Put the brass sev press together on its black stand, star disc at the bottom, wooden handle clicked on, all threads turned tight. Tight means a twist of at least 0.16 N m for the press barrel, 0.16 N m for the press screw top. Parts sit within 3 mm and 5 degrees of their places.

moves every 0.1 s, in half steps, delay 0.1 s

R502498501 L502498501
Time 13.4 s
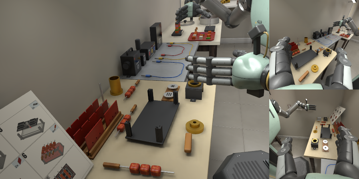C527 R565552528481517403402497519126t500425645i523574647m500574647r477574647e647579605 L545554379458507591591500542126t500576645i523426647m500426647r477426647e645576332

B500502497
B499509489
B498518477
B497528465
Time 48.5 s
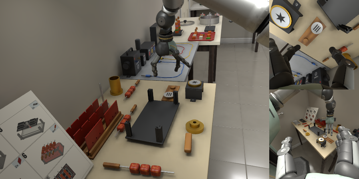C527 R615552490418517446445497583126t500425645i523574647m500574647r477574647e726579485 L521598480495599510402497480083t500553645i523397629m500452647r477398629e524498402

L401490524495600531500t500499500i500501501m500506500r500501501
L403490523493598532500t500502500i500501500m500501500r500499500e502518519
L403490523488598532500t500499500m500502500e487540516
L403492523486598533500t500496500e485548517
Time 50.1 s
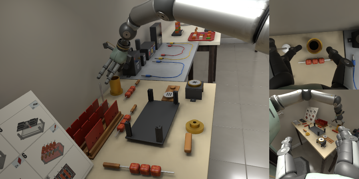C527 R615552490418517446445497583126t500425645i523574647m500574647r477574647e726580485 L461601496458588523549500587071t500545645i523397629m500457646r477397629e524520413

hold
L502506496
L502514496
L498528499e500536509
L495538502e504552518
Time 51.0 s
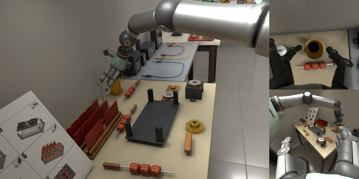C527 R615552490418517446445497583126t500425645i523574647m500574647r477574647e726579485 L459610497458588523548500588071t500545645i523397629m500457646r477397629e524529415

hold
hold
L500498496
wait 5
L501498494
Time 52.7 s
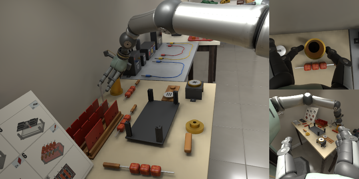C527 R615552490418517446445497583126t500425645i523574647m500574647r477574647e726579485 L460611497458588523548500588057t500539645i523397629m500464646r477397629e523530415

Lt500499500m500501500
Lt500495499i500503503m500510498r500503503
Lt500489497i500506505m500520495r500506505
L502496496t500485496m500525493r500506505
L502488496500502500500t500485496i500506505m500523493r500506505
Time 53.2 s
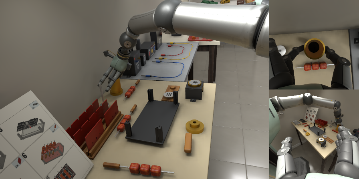C527 R615552490418517446445497583126t500425645i523574647m500574647r477574647e726579485 L460611497458588523548500588050t500536645i523399631m500468646r477399631e523530415

L502478496500504500500t500482496i500506505m500526493r500506505
L505458494500506500500i500506505m500526492r500506505
L519442489501510498500i500507505r500507505
L545432482499516497500
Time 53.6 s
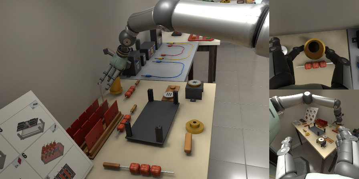C527 R615552491418517446445497583126t500425645i523574647m500574647r477574647e726579485 L460607497458588524551501586049t500535645i523406636m500468646r477406637e522527413

L572440473498520499500
L597456468498520499500i500504502r500502501
L613474463499520497500i500504502r500503502
L619484464499520497500i500504502
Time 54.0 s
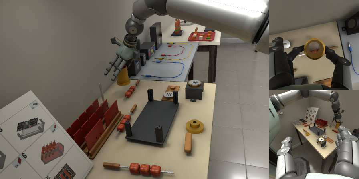C527 R615552490418517446445497583126t500425645i523574647m500574647r477574647e726580485 L474595493462588528562501579049t500535645i523412640m500468646r477411640e517512402

L617484463499520497500i500505503r500503502
L617484463501520498500i500505502r500501500
L617486463501520498500
L620486462500520500500
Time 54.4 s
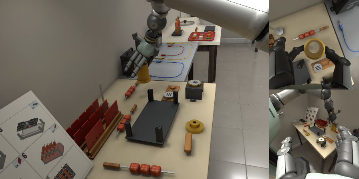C527 R615552490418517446445497583126t500425645i523574647m500574647r477574647e726579485 L500592485468588534573500569049t500535645i523417643m500468646r477415642e513505391

L620484462500520500500i500503501r500503501
L619486464501520498500r500505502
L615486464501520498500
L609486466500518500500r500505502
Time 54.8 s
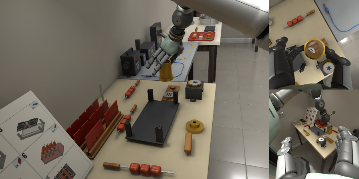C527 R615552490418517446445497583126t500425645i523574647m500574647r477574647e726579485 L526590478473588539582500557049t500535645i523421644m500468646r477417643e514500388

L601488468500516500500
L585494473500514500500
L564502479500512500500
L541506485500510500500
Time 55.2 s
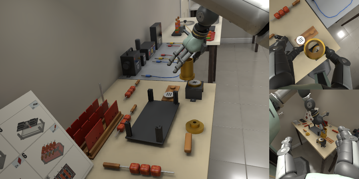C527 R615552490418517446445497583126t500425645i523574647m500574647r477574647e726579485 L547588472477588542589500546049t500535645i523422645m500468646r477421644e518496391

L523508489
L508506493501502498500
L502500496
hold
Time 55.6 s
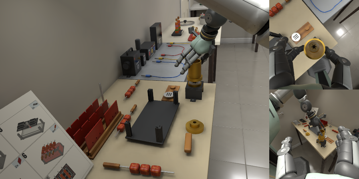C527 R615552490418517446445497583126t500425645i523574647m500574647r477574647e726579485 L553590470479588544591500542049t500535645i523422645m500468646r477422644e519496393

hold
hold
hold
hold
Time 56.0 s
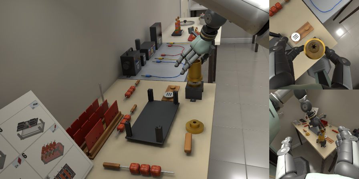C527 R615552490418517446445497583126t500425645i523574647m500574647r477574647e726579485 L553590470480588544591500542049t500535645i523422645m500468646r477422644e519496393

hold
hold
L499498497
hold
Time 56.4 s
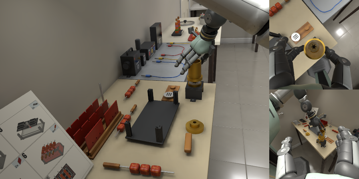C527 R615552490418517446445497583126t500425645i523574647m500574647r477574647e726579485 L553590470480588544591500542049t500535645i523422645m500468646r477422644e519496393

hold
hold
L500504496
L499510497
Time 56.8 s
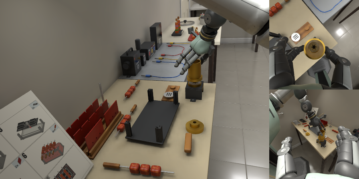C527 R615552490418517446445497583126t500425645i523574647m500574647r477574647e726579485 L553590470480588544591500542049t500535645i523422645m500468646r477422644e519497393

L501514498
L501514498
L499514497
L500512496
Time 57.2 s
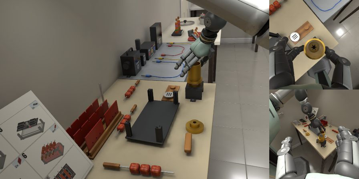C527 R615552490418517446445497583126t500425645i523574647m500574647r477574647e726579485 L553593471480588544591500542049t500535645i523422645m500468646r477422644e519499395

hold
L499498497
Le504496502
hold
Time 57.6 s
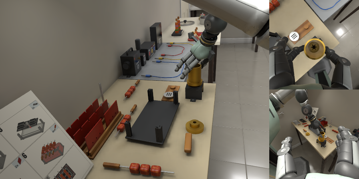C527 R615552490418517446445497583126t500425645i523574647m500574647r477574647e726579485 L553595470480588544591500542049t500535645i523422645m500469646r477422644e518500395

hold
hold
L498500499
L498502499
L498502499
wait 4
L498500499495504497500t500478494m500531489
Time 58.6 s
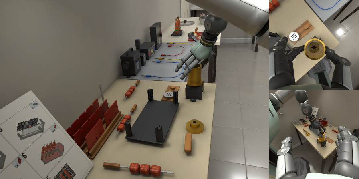C527 R615552490418517446445497583126t500425645i523574647m500574647r477574647e726579485 L553595470480588544591500542049t500535645i523422645m500469646r477422644e519499396

L497498501486510493500t500477494m500533488
L496498500476516490500
L495498502470524489500
L496498504465534489500
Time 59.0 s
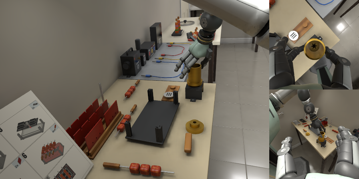C527 R615552490418517446445497583126t500425645i523574647m500574647r477574647e726579485 L553595470486592536593500536048t500535645i523422645m500469646r477422644e518500395

L496498504464542491500
L496500504467554495500
L496500503470560498500t500482496m500525492
L497500501475552501500t500494499m500509498
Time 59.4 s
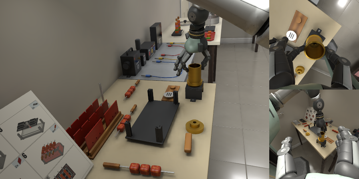C527 R615552490418517446445497583126t500425645i523574647m500574647r477574647e726579485 L553595471499599513600500505048t500535645i523422645m500469646r477422644e521499399

L497502501484540501500t500501500m500500501
L498500499493528501500m500499500
L497500496497510501500m500499500
L500500496500460500500t500499500m500499500
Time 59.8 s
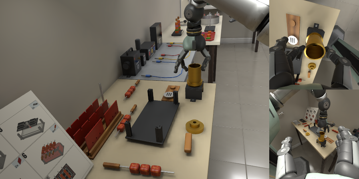C527 R615552490418517446445497583126t500425645i523574647m500574647r477574647e726579485 L553595472500600500597500475052t500538645i523422645m500468646r477422644e528497405

L500500496500410500500t500502500m500497500e493518505
L500500496499388502500t500506500i500492496m500493500r500492496
L502498496499382502500t500507500i500486493m500492500r500487493e493520505
L504498497500380500500t500505500i500486492m500494500r500482490e498508504
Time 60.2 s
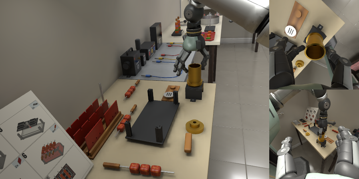C527 R615552490418517446445497583126t500425645i523574647m500574647r477574647e726579485 L552596471500600500596500526057t500540645i523421644m500465646r477421644e526500406

L502498496500380500500t500501500i500484490r500484490e501504503
L502498496499380502500i500488491r500489492e503500504
L504498497499382502500i500491493r500494495e502504505
L503498499499382502500t500499500i500496496r500497497e504500504
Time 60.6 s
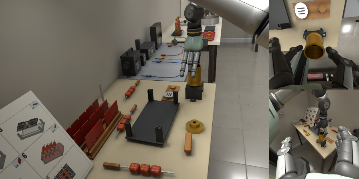C527 R615552490418517446445497583126t500425645i523574647m500574647r477574647e726579485 L553596471500600500540500592066t500544645i523402633m500459646r477401633e525501406

L501500498500380500500i500496496r500496497e503502504
L501498498500380500500e501500503
L501498498500382500500i500498498e500504504
L501498498499380502500e503502504
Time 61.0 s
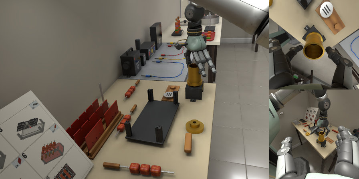C527 R615552490418517446445497583126t500425645i523574647m500574647r477574647e726579485 L553596472500600500455500589066t500543645i523401632m500459646r477399630e526501406

L499500497499380502500e503502504
L498498499500380500500e503500504
L498498499500380500500i500497498e504496502
L498498499500382500500e503502504
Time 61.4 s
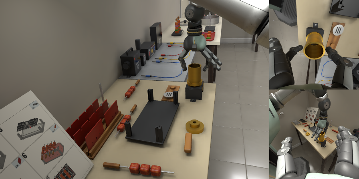C527 R615552490418517446445497583126t500425645i523574647m500574647r477574647e726579485 L553596472500600500402500521066t500543645i523402634m500459646r477397629e526502406

L499498497499382502500i500496496e503502504
L499500497499382502500i500496497e501502503
L499498497500382500500e502500501
L499498497500380500500e499504502
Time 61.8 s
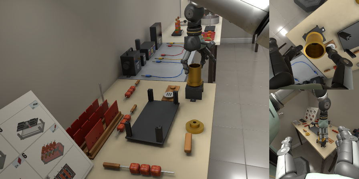C527 R615552490418517446445497583126t500425645i523574647m500574647r477574647e726579485 L553596472500600500421500438066t500543645i523399631m500459646r477397629e526501406

L497498496500380500500e502500501
L497500496499380502500e501502503
L498498495499388502500t500498500m500502500
L500498496500424500500t500495500m500505500
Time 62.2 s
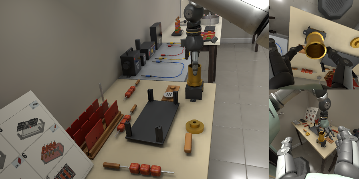C527 R615552490418517446445497583126t500425645i523574647m500574647r477574647e726579485 L552596472500600500498500400066t500543645i523398629m500459646r477397629e526501406

L500500496500466500500t500492500m500509500
L500498496500488500500t500489500m500511500
Lt500488500m500511500
L501498498t500498499i500501500m500503499r500501501
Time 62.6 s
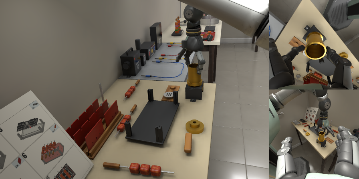C527 R615552490418517446445497583126t500425645i523574647m500574647r477574647e726579485 L552596472500600500534500406054t500538645i523398629m500466646r477397629e524504406

Lt500491498i500504504m500514497r500505504
L502498501500508500500t500482495i500506505m500526491r500506505
L503498499500550500500t500478494i500506505m500530490r500506505e513482502
L503498499503594499500t500475493i500507506m500531489r500506505
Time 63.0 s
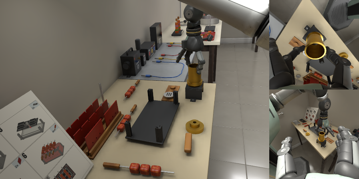C527 R615552490418517446445497583126t500425645i523574647m500574647r477574647e726579485 L552596472500600500532500405050t500537645i523399631m500470646r477401632e524504406

L503498499503616499500i500506504r500506505
L501498498501620498500i500503502r500507505e520472501
L501498498501620498500t500476494i500503502r500507504
L502498496500618500500i500505503r500506504
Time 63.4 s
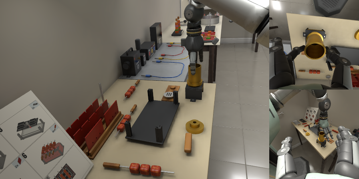C527 R615552490418517446445497583126t500425645i523574647m500574647r477574647e726579485 L553596472500600500456500410049t500536645i523410639m500469646r477407637e528498406

L502498496500618500500m500532489r500507504e526470502
L500498496501620498500r500507504
L500498496501618498500i500503502r500505503
L500498496501618498500i500503502r500504502e529472501
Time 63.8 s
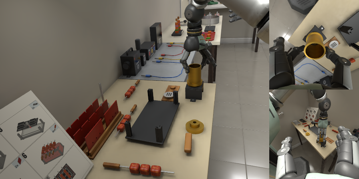C527 R615552490418517446445497583126t500425645i523574647m500574647r477574647e726579485 L553596472500600500403500476049t500535645i523414641m500469646r477415642e532492406

L498500495501618498500
L498500495503618499500t500478494i500501500
L498500495503618499500e532472503
L496500494501618498500r500502501
